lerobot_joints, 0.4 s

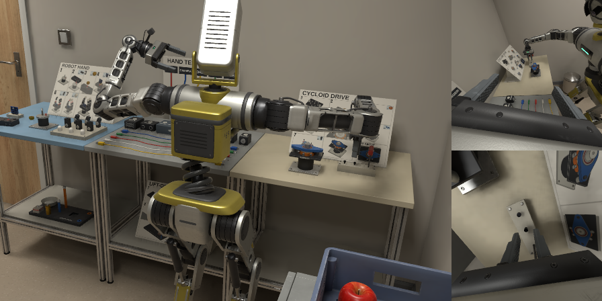R joints 79 66 -80 78 -94 90 -70, 471 -450 80, 0 0 -100, 99 -14 0, 28. L joints 33 67 18 104 -41 91 -60, 340 291 404, 19 -94 -28, -90 -6 -43, 110. Torso joints 362. Base. Camera -1310 -551 704, 88 33 -35, 36 -93 3
{"right_j1.pos": 79.1, "right_j2.pos": 66.4, "right_j3.pos": -79.6, "right_j4.pos": 78.1, "right_j5.pos": -94.2, "right_j6.pos": 89.6, "right_j7.pos": -70.4, "right_grip.pos": 25, "left_j1.pos": 32.6, "left_j2.pos": 66.9, "left_j3.pos": 18.0, "left_j4.pos": 104.0, "left_j5.pos": -40.6, "left_j6.pos": 90.8, "left_j7.pos": -59.5, "left_grip.pos": 100, "t1.pos": 361.7, "forward.pos": 0.0, "left.pos": 0.0, "turn_left.pos": 0.0}

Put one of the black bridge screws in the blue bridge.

{"right_j1.pos": 78.8, "right_j2.pos": 66.5, "right_j3.pos": -79.7, "right_j4.pos": 78.3, "right_j5.pos": -94.5, "right_j6.pos": 89.1, "right_j7.pos": -70.1, "right_grip.pos": 25, "left_j1.pos": 32.6, "left_j2.pos": 66.9, "left_j3.pos": 18.0, "left_j4.pos": 104.0, "left_j5.pos": -40.6, "left_j6.pos": 90.8, "left_j7.pos": -59.5, "left_grip.pos": 100, "t1.pos": 361.7, "forward.pos": 0.0, "left.pos": 0.0, "turn_left.pos": 0.0}
